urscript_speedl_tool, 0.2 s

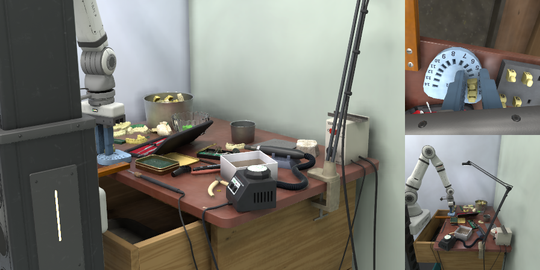R -254 441 1451, 1 100 1, -83 0 56, 18. Base. Camera 469, -1 27 96, 100 2 0

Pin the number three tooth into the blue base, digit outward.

speedl(in_tool([-0.001, 0.001, -0.066, 0.00, 0.00, 0.00]), a=5)
rq_move(193)
set_base([0.000, 0.000, 0.00])
